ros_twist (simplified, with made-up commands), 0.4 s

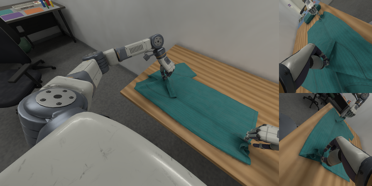R 489 -281 59, 5 0 -100, 2 100 0, 9, tips 15 30 124, 16 64 126, 6 44 74, -10 40 66, -21 39 59. L 577 217 72, 5 0 -100, 1 100 0, 0, tips 15 -40 125, 16 -53 126, 6 -45 63, -10 -43 56, -22 -42 51. Base. Head 39 54. Camera 107 46 561, 46 37 -81, 63 -78 0

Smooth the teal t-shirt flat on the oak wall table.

right_twist: {linear: {x: 0.007, y: 0.000, z: -0.030}, angular: {x: 0.00, y: 0.00, z: 0.00}}
right_gripper: {position: 0.009}
right_thumb: {thumb_x: 0.000, thumb_y: 0.000, thumb_z: 0.000}
right_index: {index_x: 0.000, index_y: 0.000, index_z: 0.000}
right_middle: {middle_x: 0.000, middle_y: 0.000, middle_z: 0.000}
right_ring: {ring_x: 0.000, ring_y: 0.000, ring_z: 0.000}
right_little: {little_x: 0.000, little_y: 0.000, little_z: 0.000}
left_twist: {linear: {x: 0.000, y: 0.000, z: 0.000}, angular: {x: 0.00, y: 0.00, z: 0.00}}
left_gripper: {position: 0.000}
left_thumb: {thumb_x: 0.000, thumb_y: 0.000, thumb_z: 0.000}
left_index: {index_x: 0.000, index_y: 0.000, index_z: 0.000}
left_middle: {middle_x: 0.000, middle_y: 0.000, middle_z: 0.000}
left_ring: {ring_x: 0.000, ring_y: 0.000, ring_z: 0.000}
left_little: {little_x: 0.000, little_y: 0.000, little_z: 0.000}
cmd_vel: {linear: {x: 0.000, y: 0.000}, angular: {z: 0.000}}
head: {pan: 0.00, tilt: 0.00}
